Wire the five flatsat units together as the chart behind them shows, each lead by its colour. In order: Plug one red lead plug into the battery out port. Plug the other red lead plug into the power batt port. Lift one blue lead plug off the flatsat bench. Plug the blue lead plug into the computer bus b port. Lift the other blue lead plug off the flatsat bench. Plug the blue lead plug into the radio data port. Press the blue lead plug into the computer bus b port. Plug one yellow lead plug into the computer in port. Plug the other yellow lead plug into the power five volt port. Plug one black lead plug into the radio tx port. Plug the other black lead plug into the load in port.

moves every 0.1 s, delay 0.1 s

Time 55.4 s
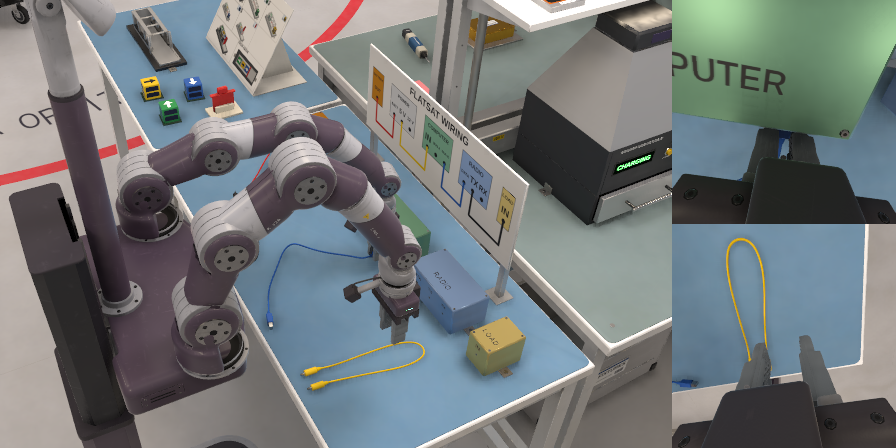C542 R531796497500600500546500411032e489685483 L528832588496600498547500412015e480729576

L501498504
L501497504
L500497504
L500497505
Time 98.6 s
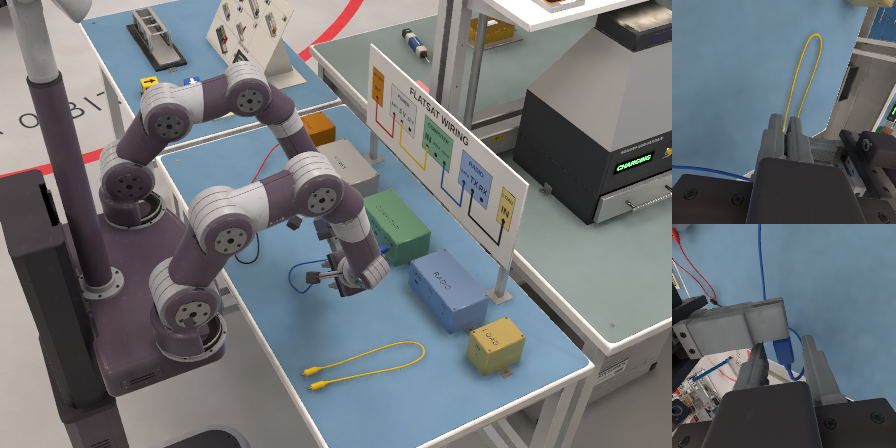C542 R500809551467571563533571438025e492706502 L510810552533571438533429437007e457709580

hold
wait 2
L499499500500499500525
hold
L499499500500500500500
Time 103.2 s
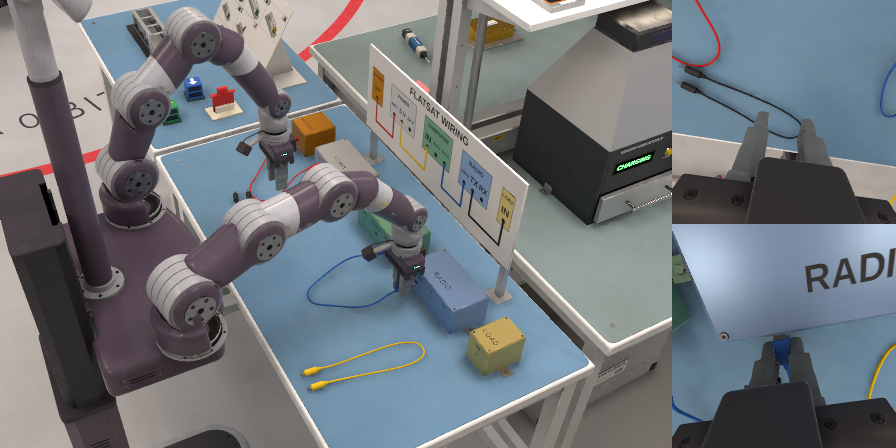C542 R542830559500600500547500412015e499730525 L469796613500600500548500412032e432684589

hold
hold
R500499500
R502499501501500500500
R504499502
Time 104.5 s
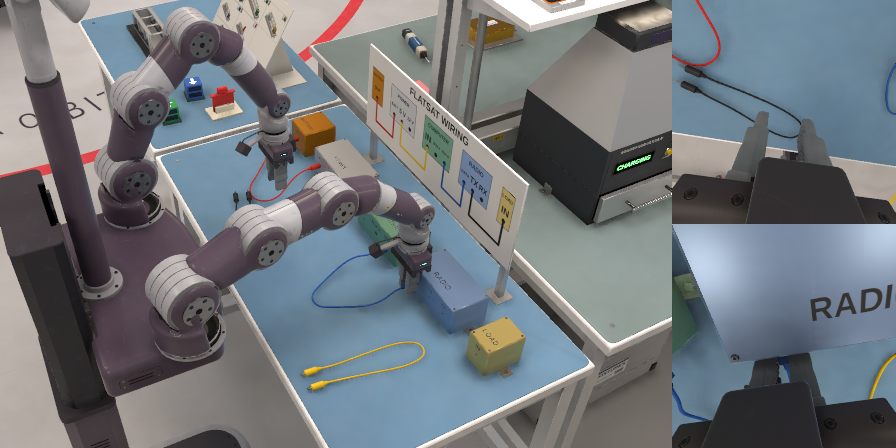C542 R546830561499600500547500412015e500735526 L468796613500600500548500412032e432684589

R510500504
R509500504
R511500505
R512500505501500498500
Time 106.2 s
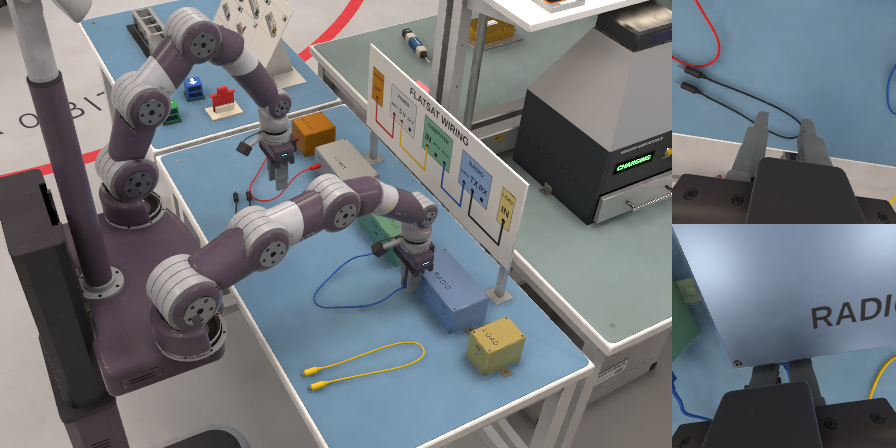C542 R547830561498600499547500412015e501736526 L469797613500600500548500412032e433684589

hold
R499499499500500500500
hold
hold
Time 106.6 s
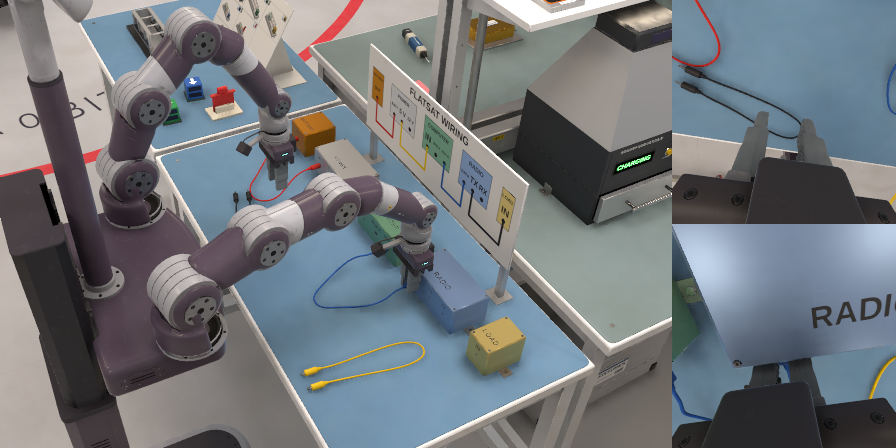C542 R547830561499600500547500412015e500735526 L469796613500600500548500412032e432684589

hold
R499499499500500500517
hold
hold
hold
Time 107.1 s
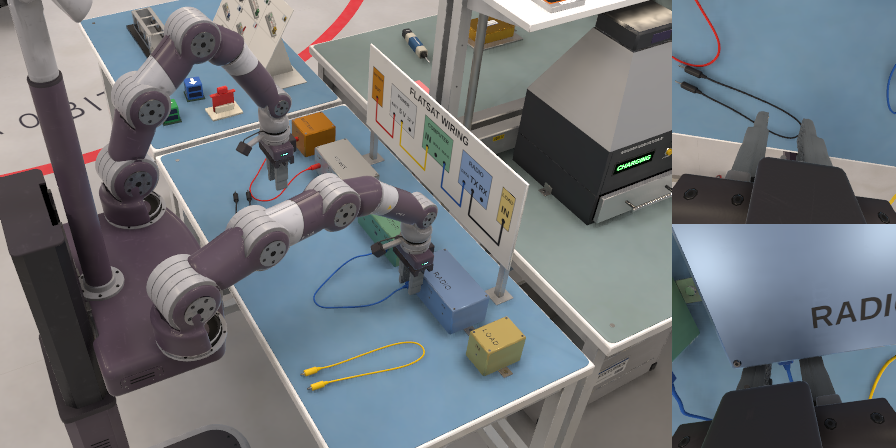C542 R547830561499600499547500412032e500736526 L469796613500600500548500412032e432684589

R499499499
R498499498
R496498497500500501500
R494491496
R492482495
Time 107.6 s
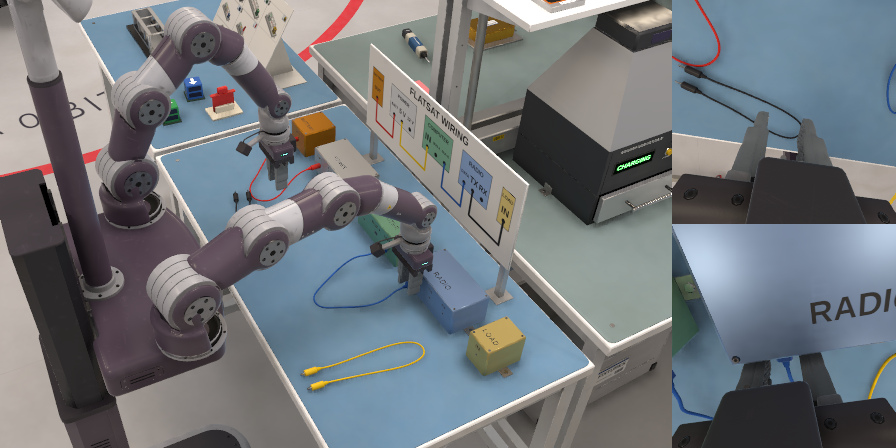C542 R546830561498600499547501412032e500735526 L469796613500600500548500412032e432684589

R485471492
R476465487
R467462482
R461462479
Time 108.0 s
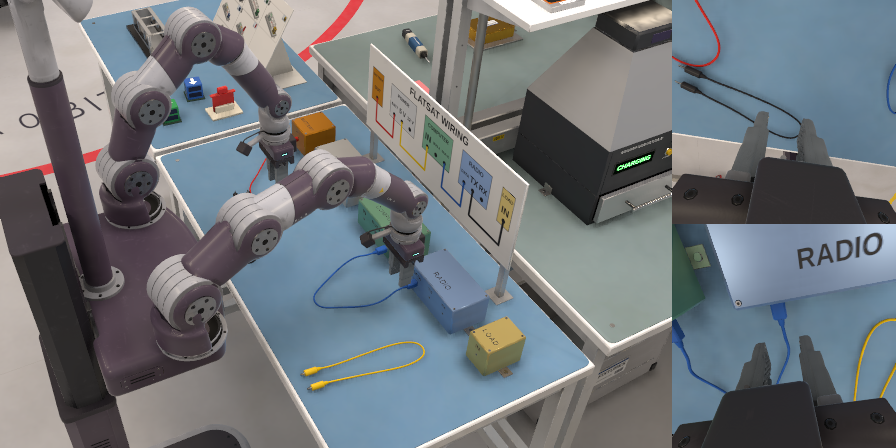C542 R538818557498600500547501412032e497720524 L469797613500600500548500412032e432684589

R460464478499500501500
R462466479
R471474484
R480482489
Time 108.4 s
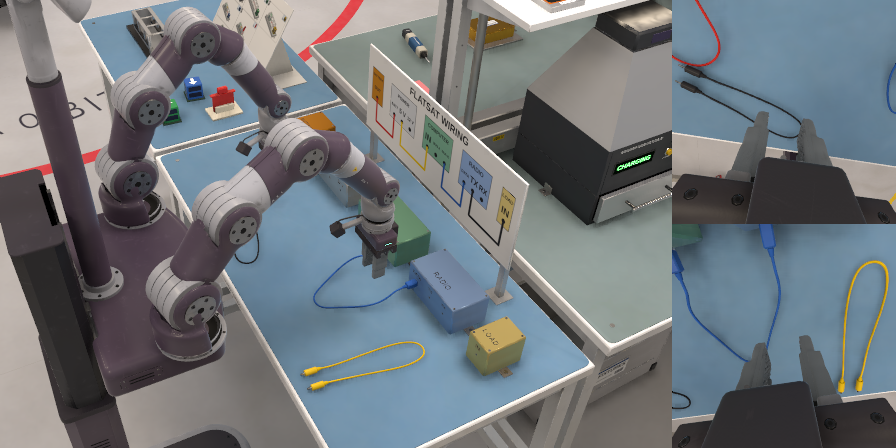C542 R522803548499600500547500412032e485699517 L468796613500600500548500412032e432684589

R490491494
hold
hold
hold
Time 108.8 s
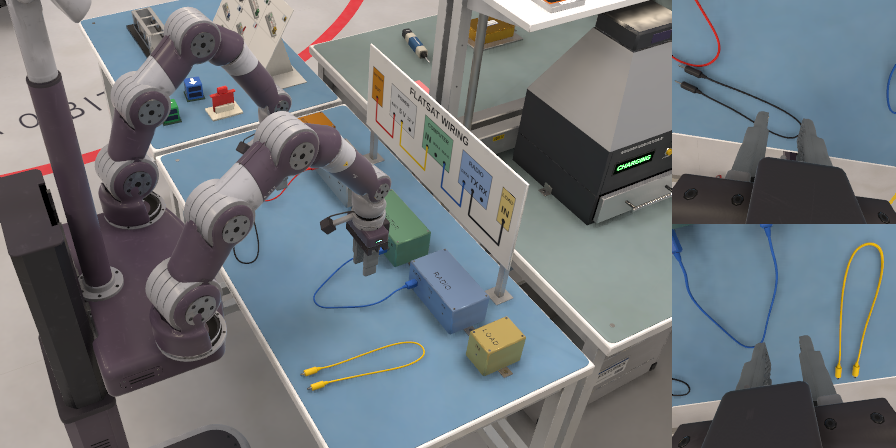C542 R519800547498600499547500412032e481694515 L469796613500600500548500412032e433684589

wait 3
R499499499
hold
hold
B502503500
B509510500
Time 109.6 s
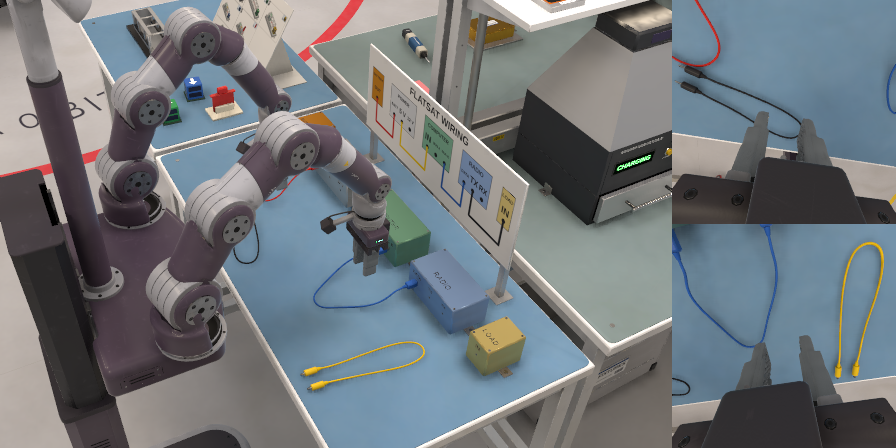C542 R519800547498600499547500412032e482694515 L469796613500600500548500412032e432684589

B517518500
B519521500
B512515500
R499499500
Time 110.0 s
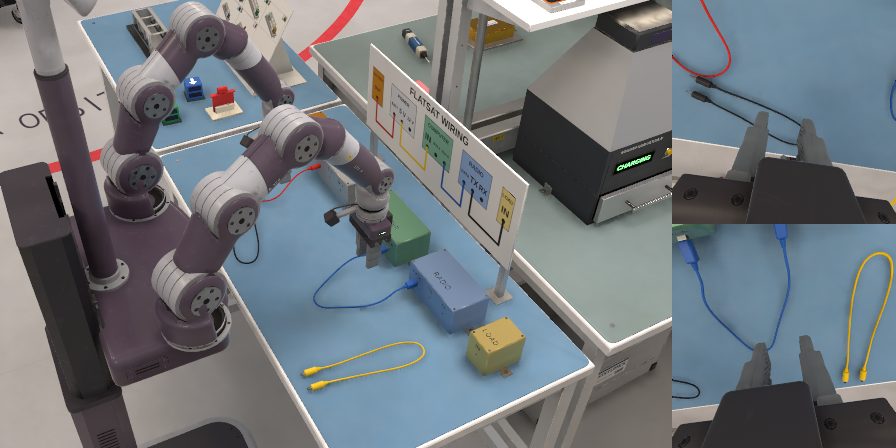C542 R521800554498600499547500412032e484694523 L471796621500600500548500412032e435684597

hold
hold
hold
hold
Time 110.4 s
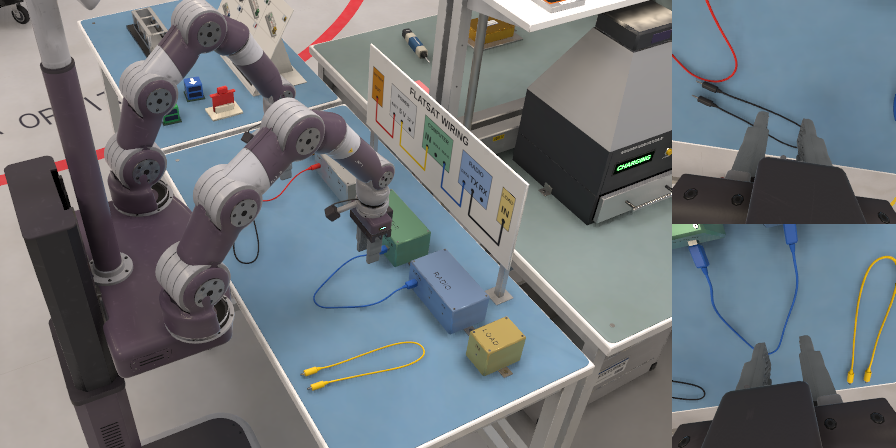C542 R521799555498600499547500412032e484694524 L470796622500600500548500412032e435684598

hold
hold
hold
hold
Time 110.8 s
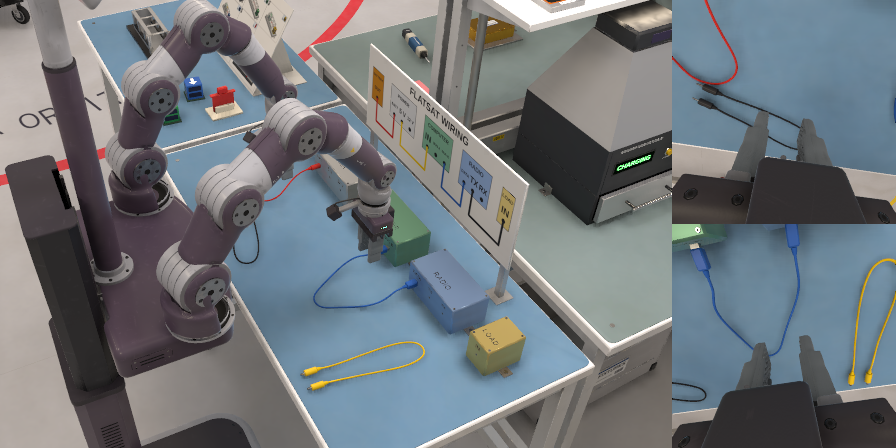C542 R522800557497600499547500412032e484694525 L471797623500600500548500412032e435684599

R499500499 L498499498
R500503507 L492499497
R501506516500500500497 L483499495
R501511528501500499500 L470498491
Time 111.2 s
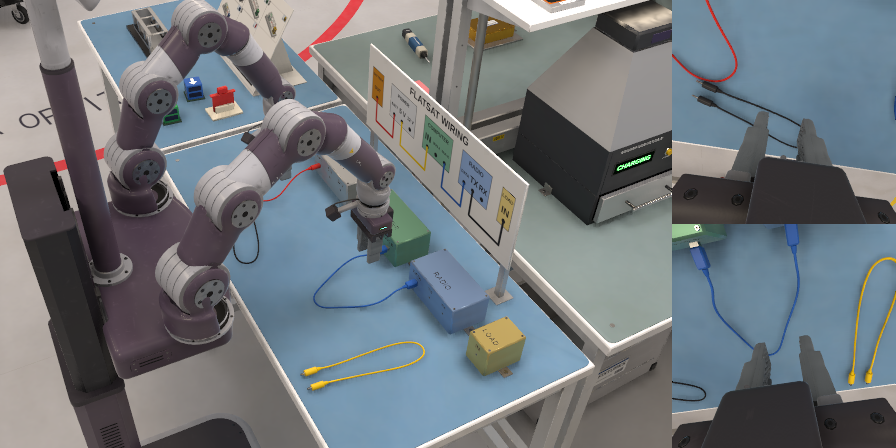C542 R521800557497600499547500412032e484695525 L470796622500600500548500412032e434684598

R500516539 L462498487
R501519545501500498500 L466498488
R502520545501500498497 L476498492
R507521539 L488499496
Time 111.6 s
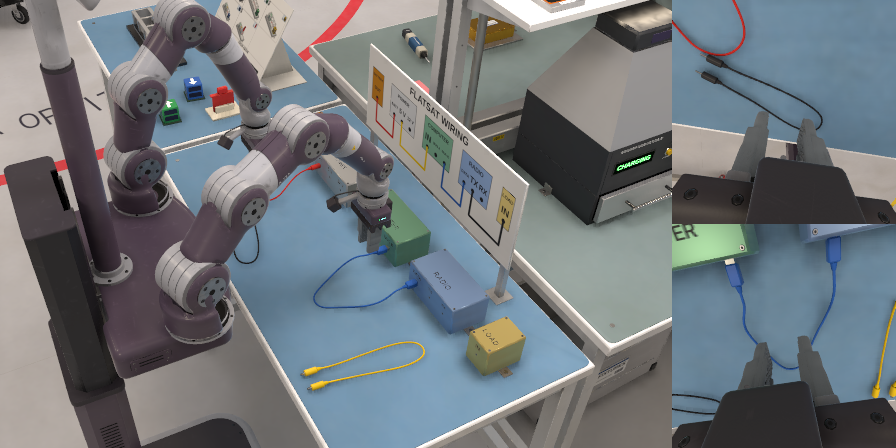C542 R522807573499600499547500412029e486704535 L456796618501600500548500412032e426680595

R510521530502500499500 L496499498
R510516518
R508511508
R504504502 L499499498
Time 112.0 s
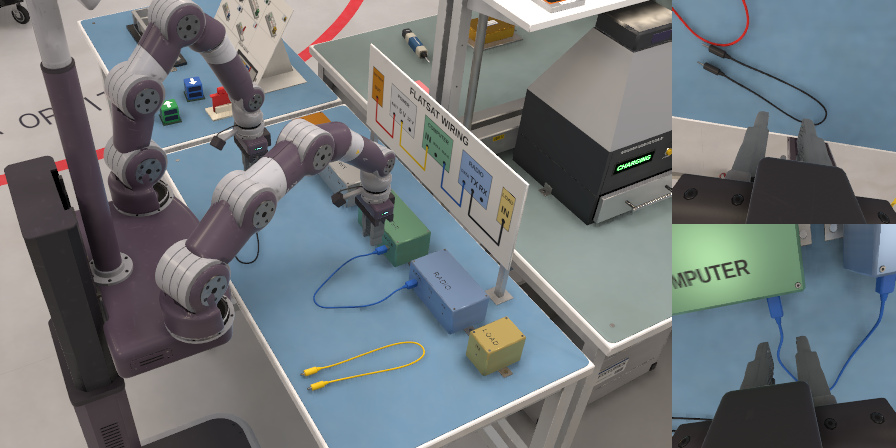C542 R526816586500600499547500412026e488718543 L454796618500600500548500412032e425679595

R501501500
hold
hold
hold
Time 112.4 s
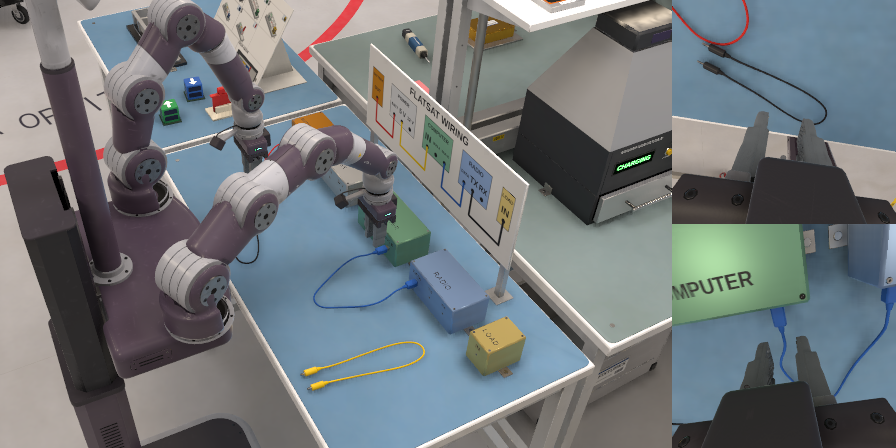C542 R527817587500600500547500412026e489720544 L453796617500600500548500412032e425679595

hold
R503506501
R506514504
R508520504
R507522504
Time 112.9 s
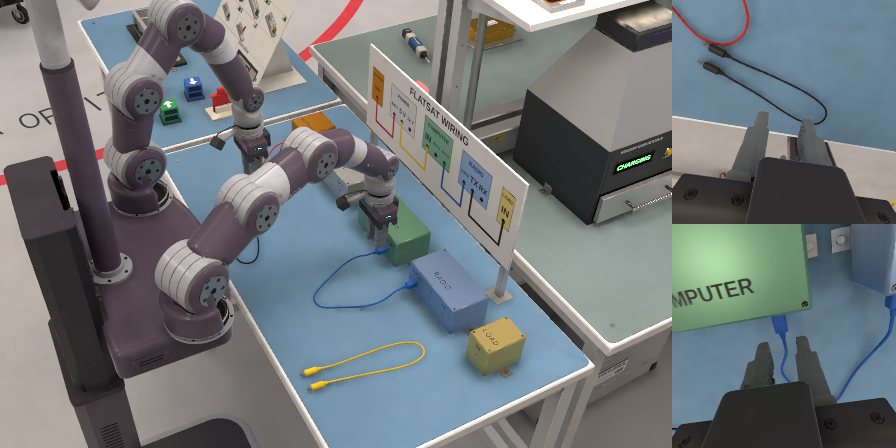C542 R528820588500600500547500412026e490724545 L453796617500600500548500412032e425679595

R504520502
R501516500
R499509499
R499503499
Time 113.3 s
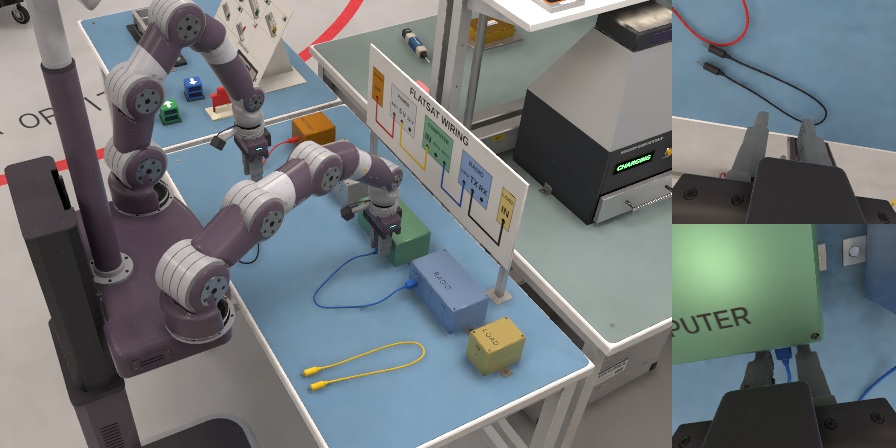C542 R530829589500600500547500412026e492732546 L453796617500600500548500412032e425679595

hold
R500499499500500500474
hold
hold
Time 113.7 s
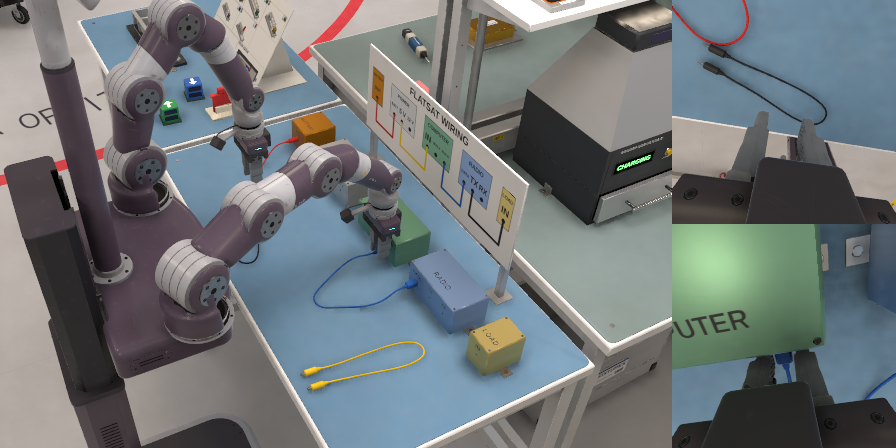C542 R530830589500600500547500412016e492733546 L453796617500600500548500412032e425679595

hold
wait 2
R501499499
R503499500
R505499501
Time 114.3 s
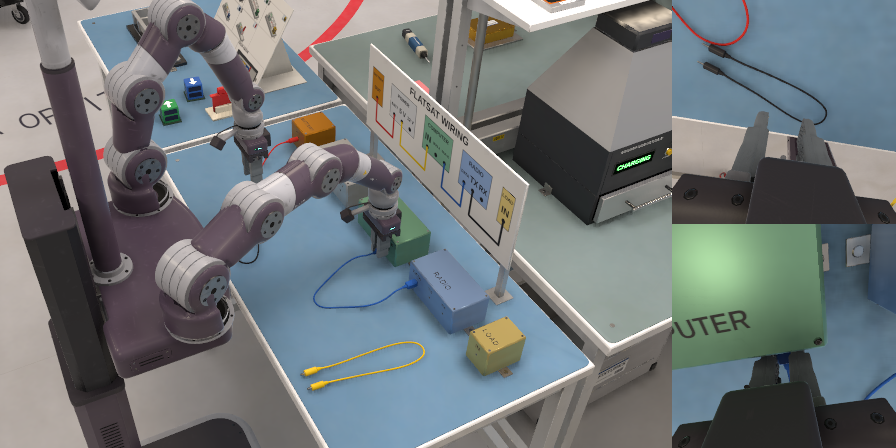C542 R530830589500600500547500412015e492733546 L453796617500600500548500412032e425679595

R507499502
R509499504
R510499504
R511500504
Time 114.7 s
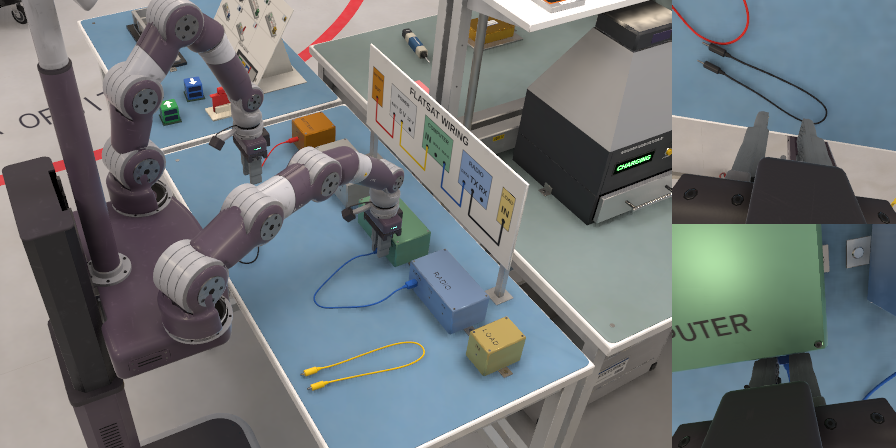C542 R531830590498600499547500412015e493736546 L453796617500600500548500412032e425679595

R511499504
R513499506
R515500506e503505501 Le499500500
R503501500500500500500e500498500 Le501500500
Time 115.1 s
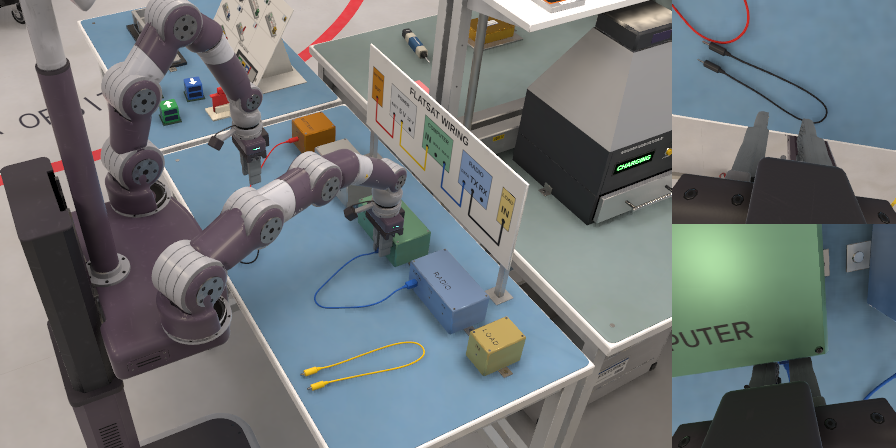C542 R532830590497600498547500412015e494739547 L452796617501600500548500412032e425679595

hold
hold
hold
hold
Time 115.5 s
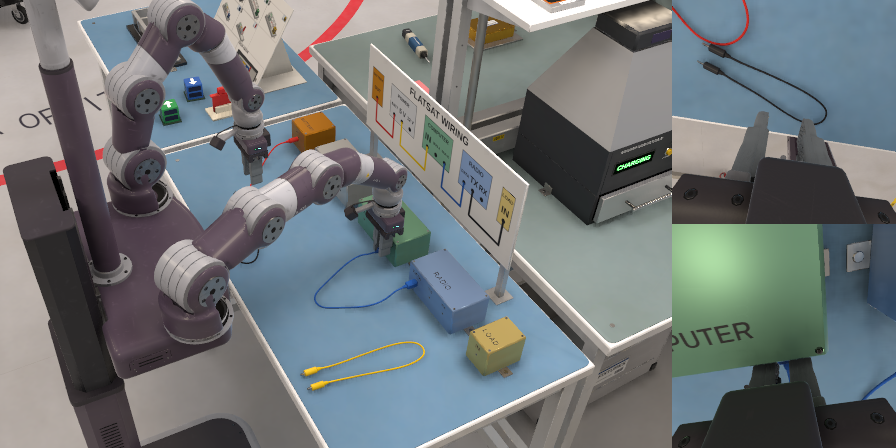C542 R531830590497600498547500412015e493737547 L453796617500600500548500412032e425679595

hold
R502501500
R501501499
hold
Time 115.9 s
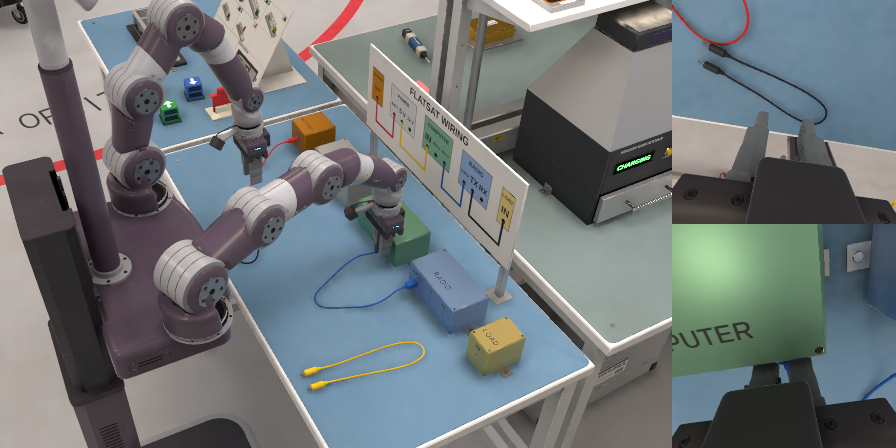C542 R531830590497600498547500412015e493737547 L453796617500600500548500412032e425679595

hold
hold
R500501499
R499501498
R498501498
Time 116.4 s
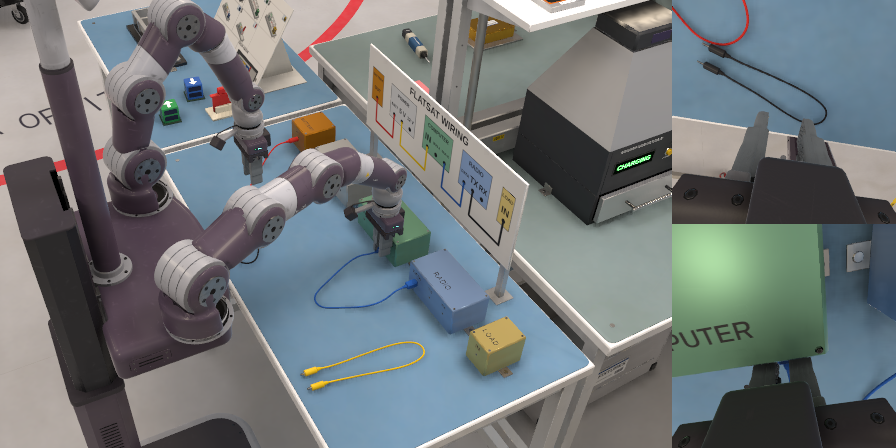C542 R531830590498600499547500412015e493737547 L453796617500600500548500412032e425679595

R497501497
hold
hold
R499499499500500500500
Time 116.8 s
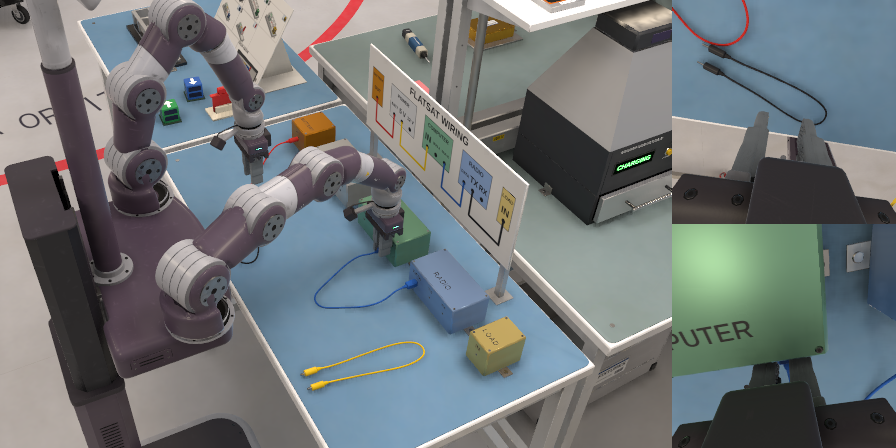C542 R531830590498600499547500412015e493735547 L454796617500600500548500412032e425679595

hold
hold
hold
R499499499500500500517
hold
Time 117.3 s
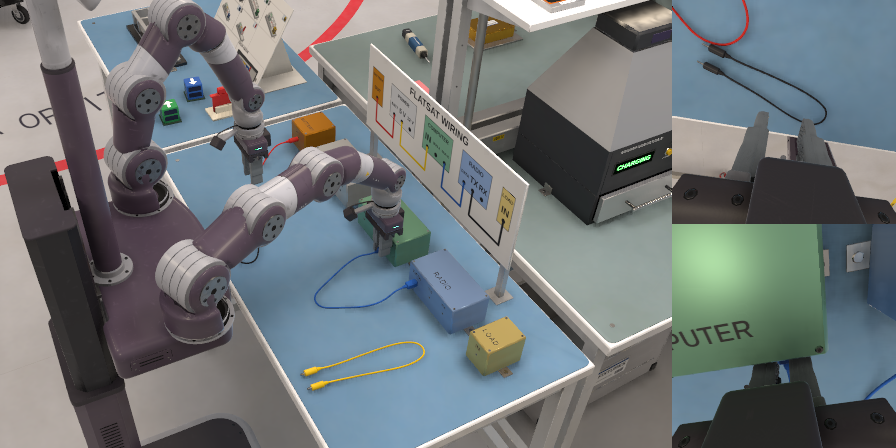C542 R531830590498600499547500412015e493736547 L453796617500600500548500412032e425679595

hold
hold
hold
R498498498 L502501493500505500500
R496496496500500501500 L504502484500512500503
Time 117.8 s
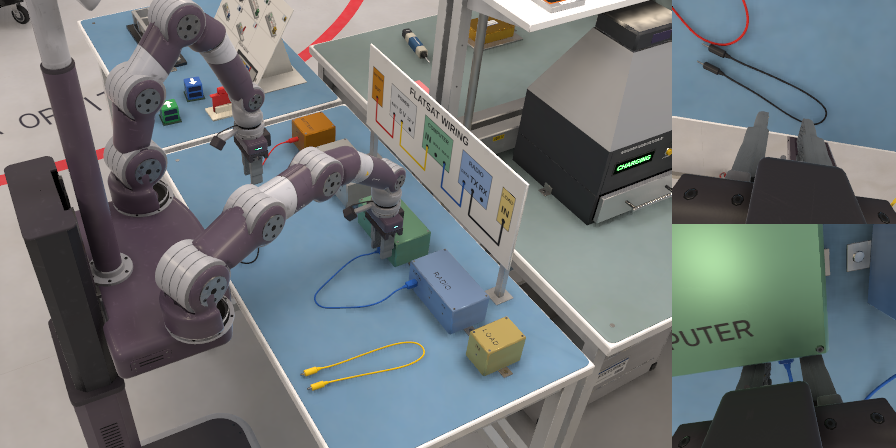C542 R531830590498600499547500412032e493736547 L454796617500600500547500412032e425679595

R493487494 L509505470500522500500
R489476492 L514507458500532500500
R483468484500501500500 L517509450500539500503
R478467473499503500500 L518509447500541499505
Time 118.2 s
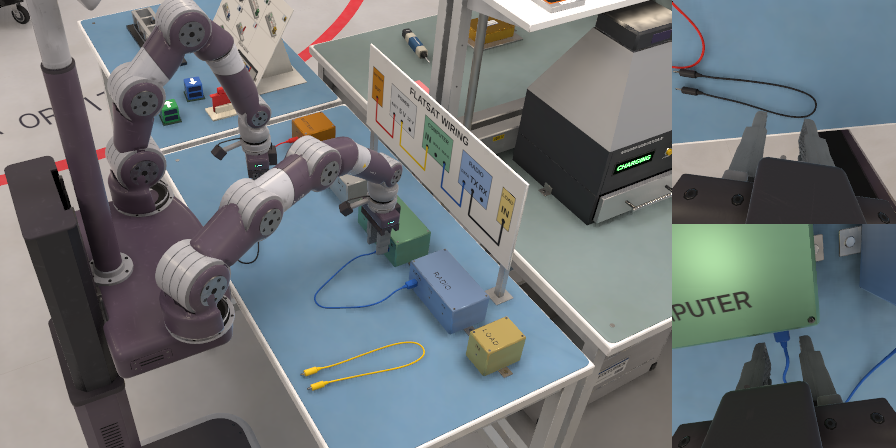C542 R528823588498600499547500412032e492728546 L458799604500600500511500401038e428679590

R481472458499503501500 L518510445499543499500
R488479445499503501500 L518510445499543500500
R495485437499504501500 L519510445499543500500
R498488434499504500500 L520510445499543499505
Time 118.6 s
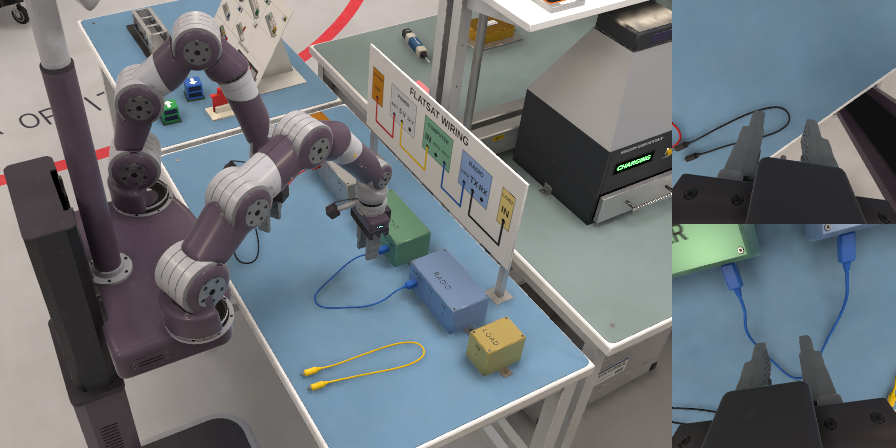C542 R521812569498600499543500410032e487708536 L466803581499600501450501413040e436682579

R499489432499503500500 L519510445499543499500
R499489432499503500500 L518510445499543500500
R499489432499504501500 L518510445499543500500
R498489432498504501500 L518510445498543499505
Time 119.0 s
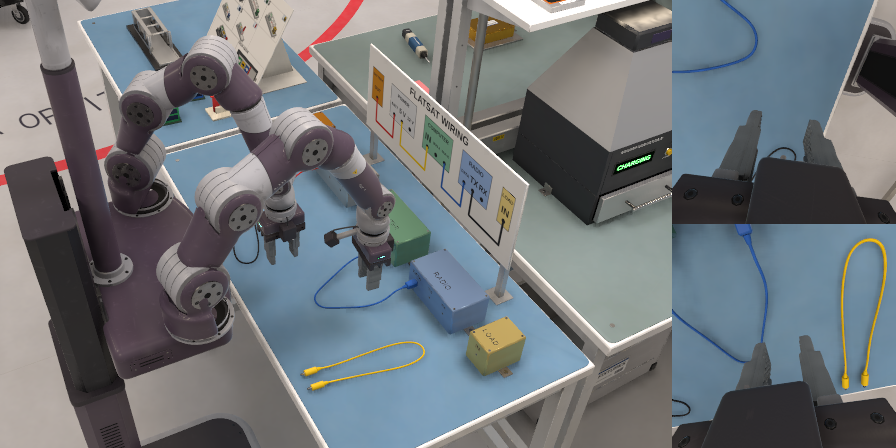C542 R521808541498600500538501408032e487696520 L474808558499600502409500460045e444687566

R498489433498503500500 L518510446498543499500
R499489433499503500500 L519510447499543500500
R499489433498504500500 L518510447499542500500
R498489433498504500500 L518510446499543499505
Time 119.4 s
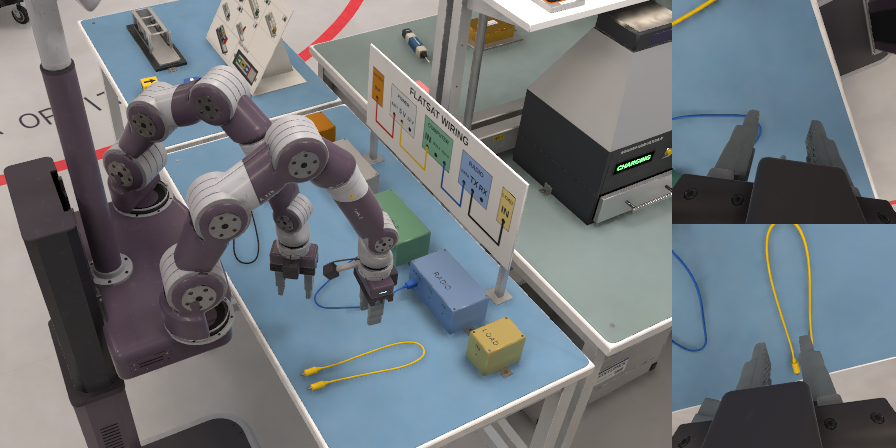C542 R521804512497600500533501406032e486688504 L482813536499600502402499522050e449694552

R498489433498503500500 L518510447499543499500
R498489433498503500500 L518510447499543500500
R499489433498504500500 L515514455498539500500
R499489433498504500500 L512518464498534499500
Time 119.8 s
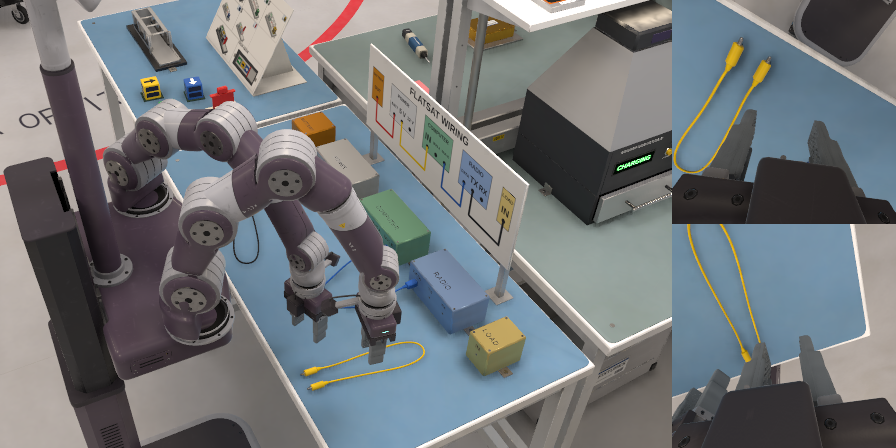C542 R521799484498600500529501404032e483684488 L490818513499600501434498575055e453705539

R498489436498503500500 L508517478499524499500
R498489439498503500500 L503514490499515499500
R498491452498503500500 L501509497499507499500
R498494467 L500503500
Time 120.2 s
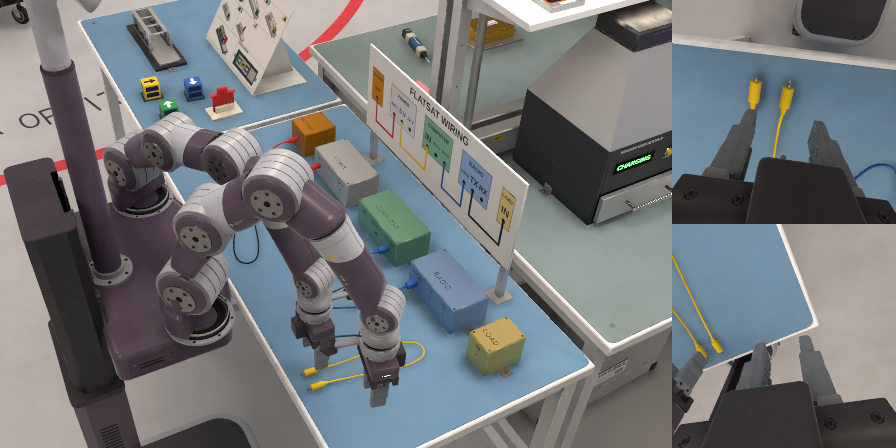C542 R521795458498600500524500403032e481684475 L492825505500600501460499592055e456714532

R499496483
R499498494
hold
hold
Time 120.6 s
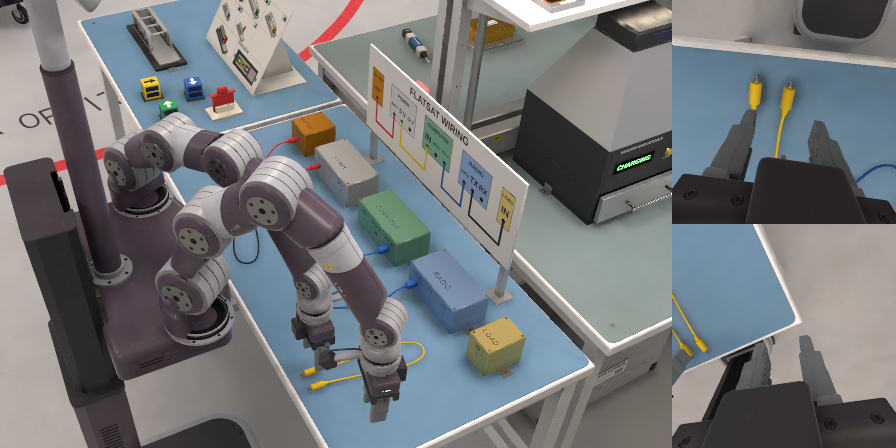C542 R521794452498600499523499403032e480684471 L493825505500600500461500592055e456715532

hold
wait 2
R499498501 L499499502
hold
hold
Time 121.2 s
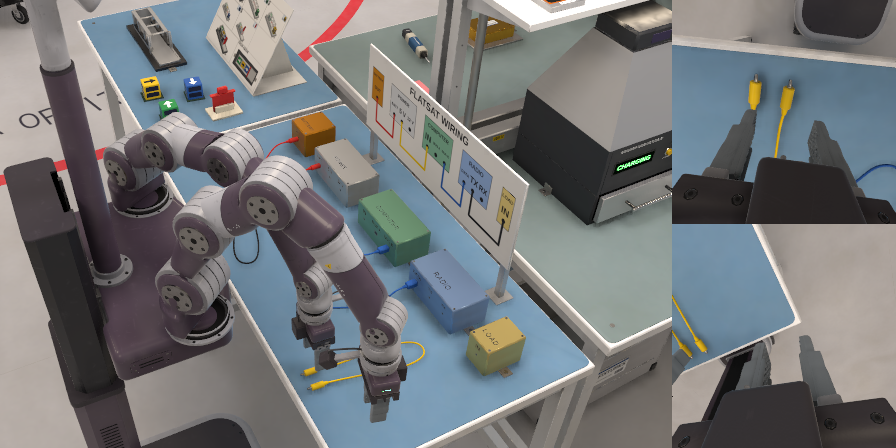C542 R521794452498600498523499403032e480684471 L493825505500600500461500592055e456715532

R499499501
hold
L498503500500500500477
L496510500
L495517499
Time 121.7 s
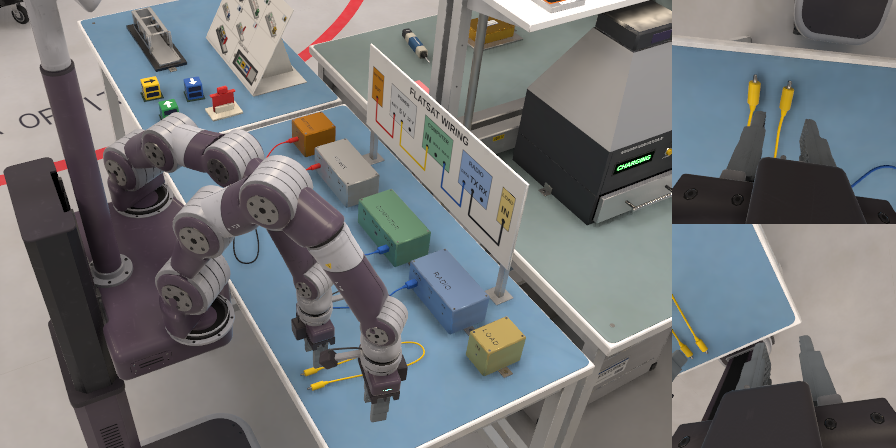C542 R521794452498600498523499403032e480684471 L492826505500600500461500592032e456715532

L496521499499499500500
L496522500
L497519500
L498513500
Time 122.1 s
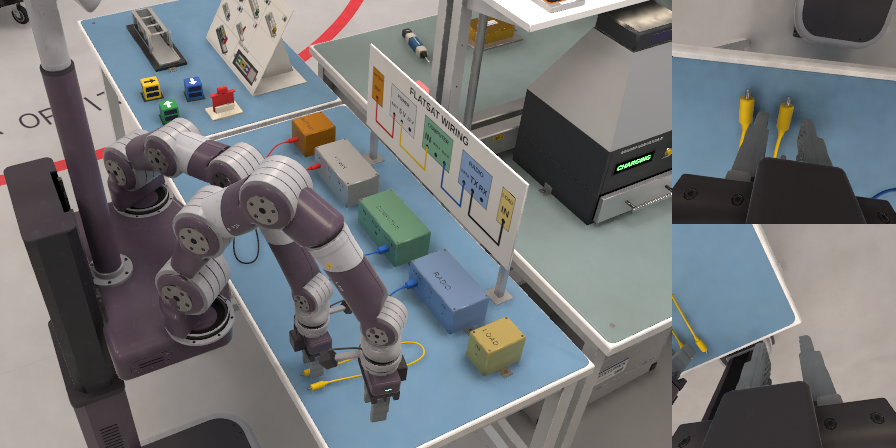C542 R521794452498600498523499403032e480684471 L491836505500600500460500592032e458721530

L499507500
hold
hold
L499499501500500499468
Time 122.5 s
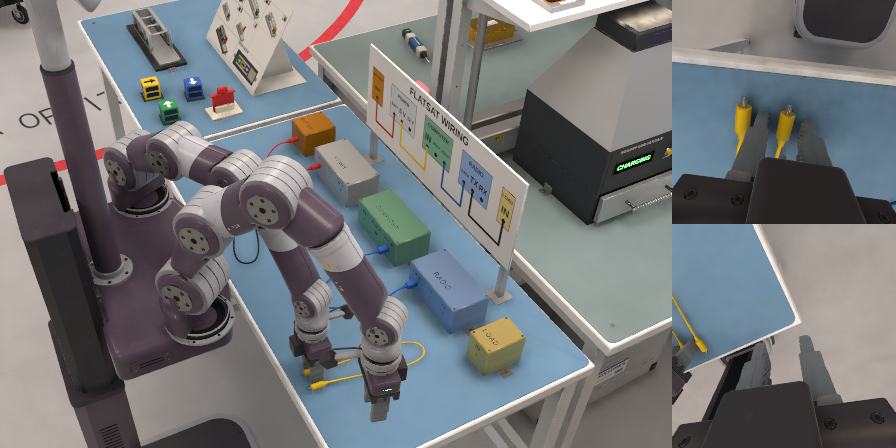C542 R521794452498600498523499403032e480684471 L491839505500600500460500592032e458725530

hold
hold
hold
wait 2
L499494500
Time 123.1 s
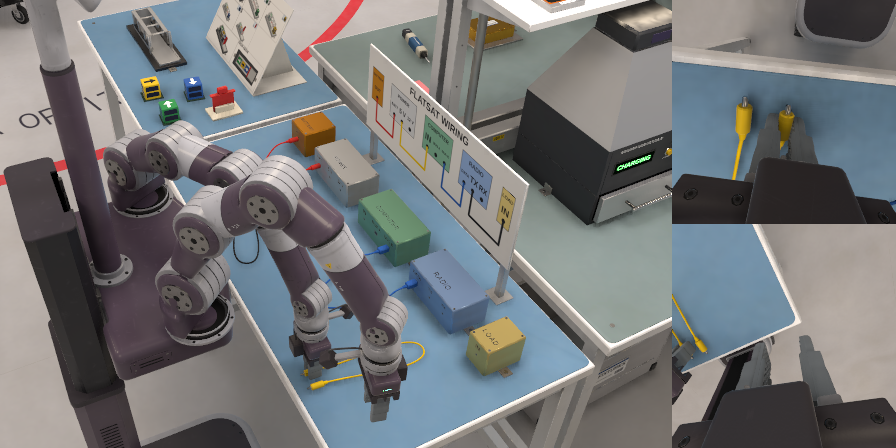C542 R521794452498600498523499403032e480684471 L491839505500600500460500592012e458724530

L499487501500498500500
L499476502500492500500
L499468505500484501500
L500467515500473501500
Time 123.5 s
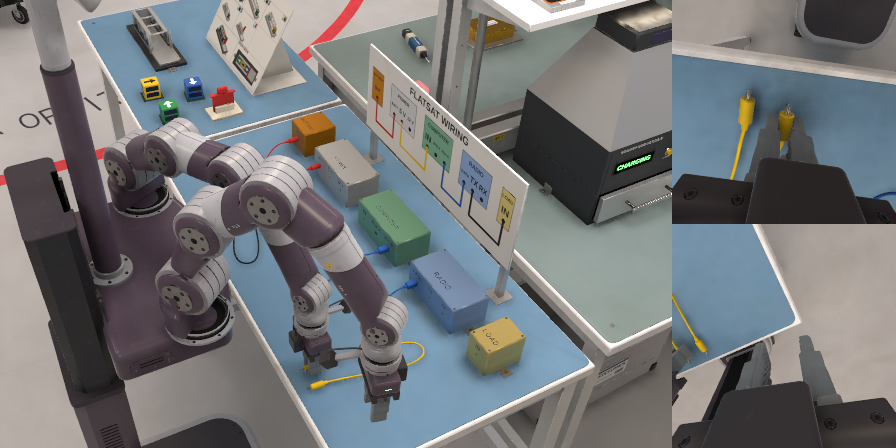C542 R521794452497600498523499403032e480684471 L491833505501600500455501589012e457720531

L502471527500464501500
L504479540500460500500
L505486549501458500500
L505490553501458501500
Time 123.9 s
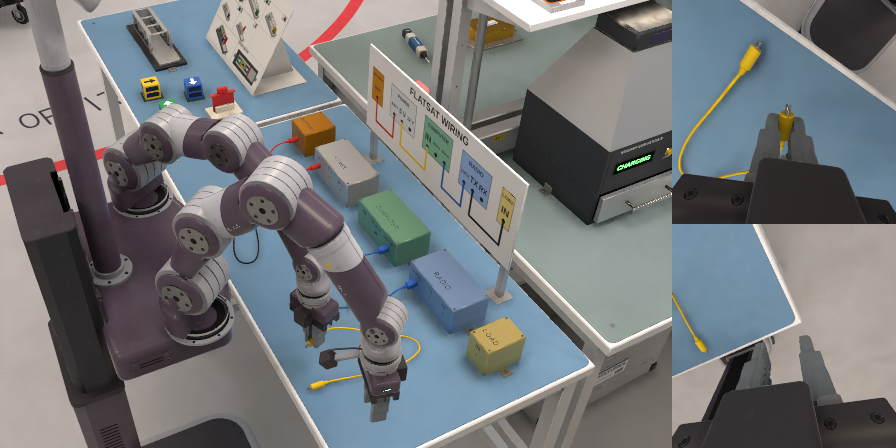C542 R521794452497600499523499403032e480684471 L492821515501600499419501559012e456709539

L505492554501458501500
L505495554501457500500
L505498555501457500500
L504499555500458500500
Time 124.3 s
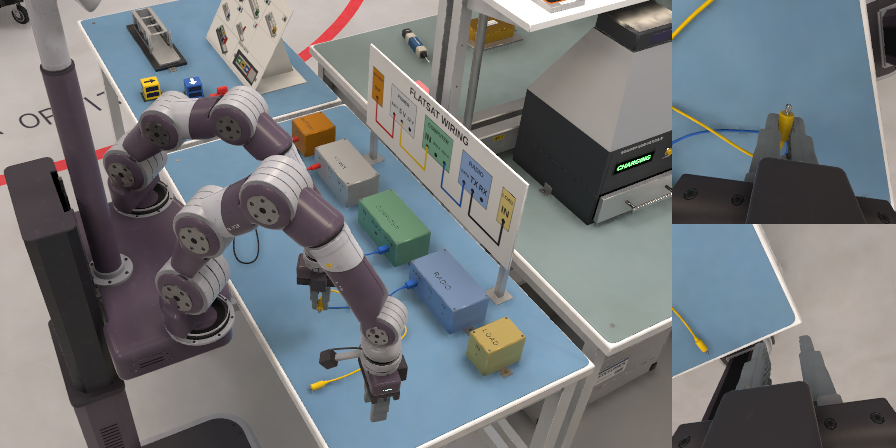C542 R521794452497600499523499403032e480684471 L495818538500600500400500500012e458703552

L505499555500458500500
L505500555501458500500
L505500555501457500500
L505500554501458500500
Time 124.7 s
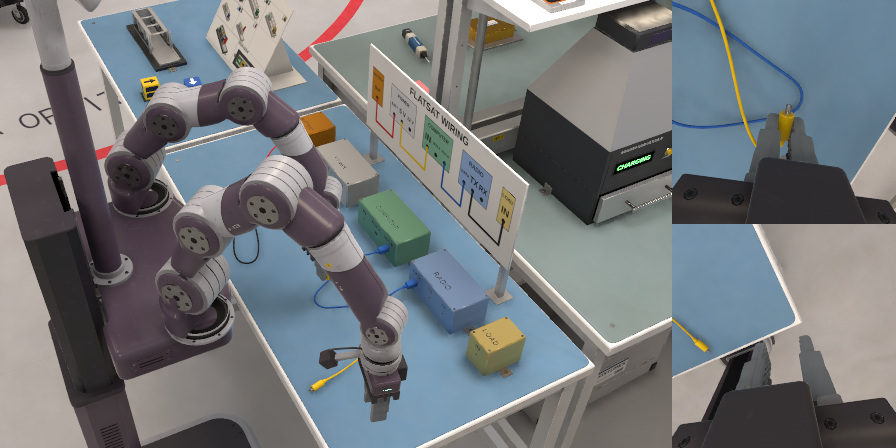C542 R521794452498600499523499403032e480684471 L498818560500600499419500441012e460702566

L504500554501458500500
L504502555501458500500
L505504555501457500500
L505507554500457500500
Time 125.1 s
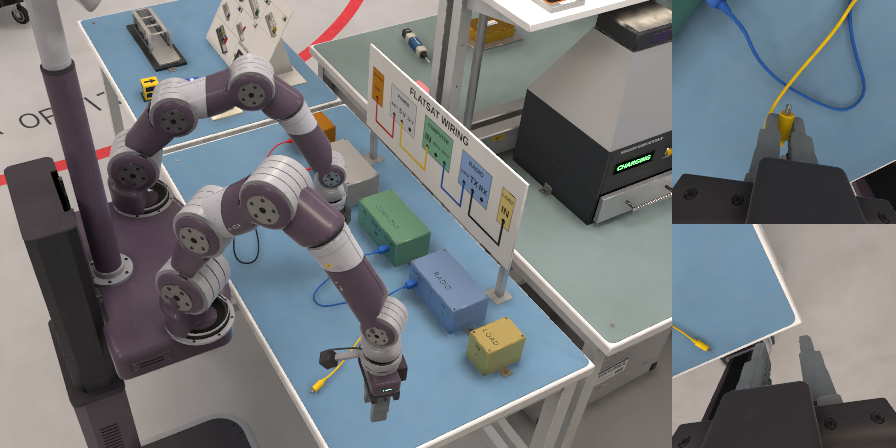C542 R521794452498600499523499403032e480684471 L500819583500600500468500405012e461704580

L505509552500459500500
L509513547501464500500
L513517539501470500500
L517518528501479499500
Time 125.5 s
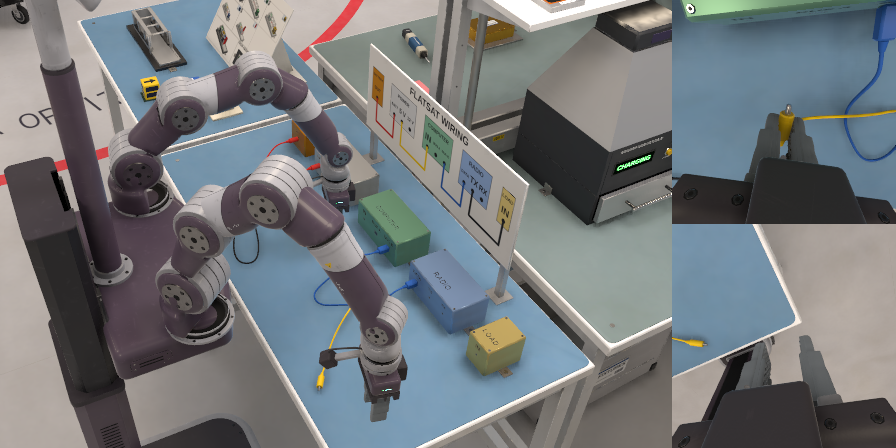C542 R521794452498600498523499403032e480684471 L504823604499600499527499404013e463710593

L518515518501488499500
L514509510501495499500
L509504506501498499500
L504501503
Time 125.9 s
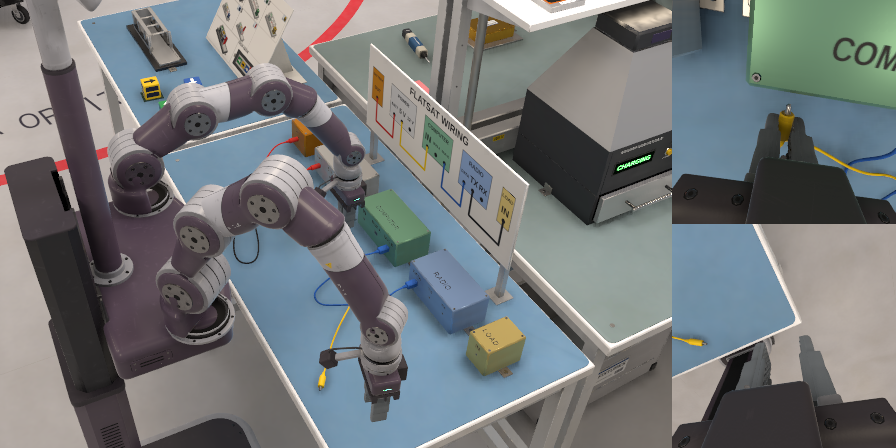C542 R521794452498600498523499403032e480684471 L511829613499600500546500411012e467720598

hold
hold
hold
L500500501
L502500501
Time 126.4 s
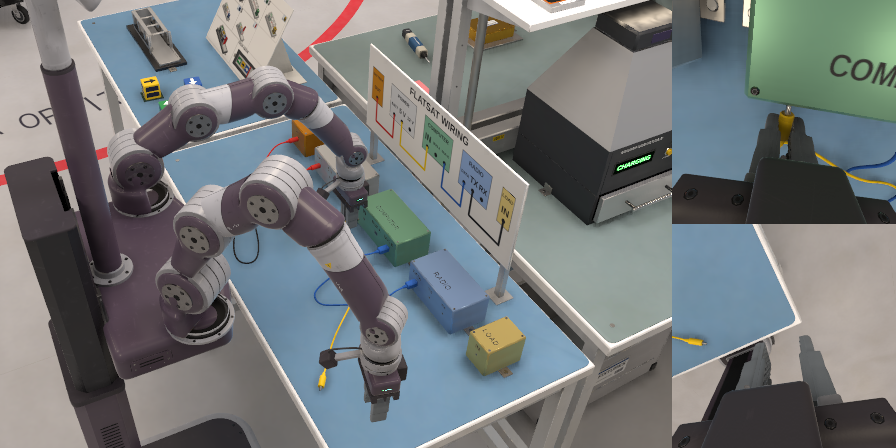C542 R521794452498600498523499403032e480684471 L512830613500600500547500412012e467721598

L503501502
L503501502
L504500502
L504499502
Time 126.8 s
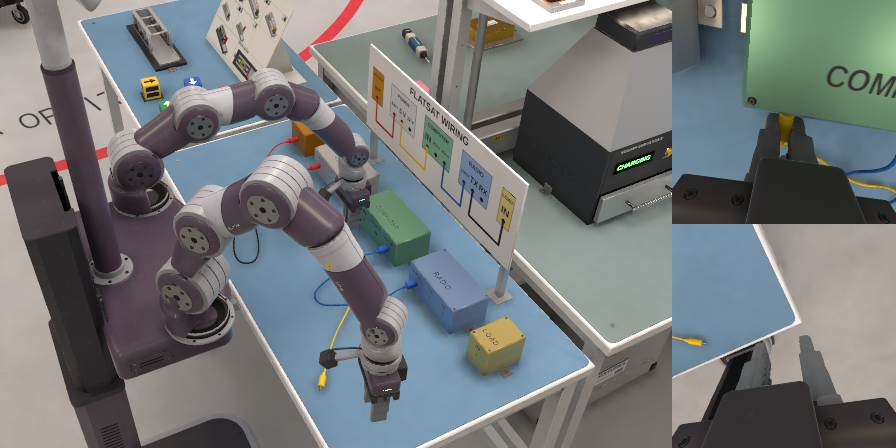C542 R521794452498600498523499403032e480684471 L514830614500600500547500412012e468723598

L504500503
L504499503
L504499503
L505499504
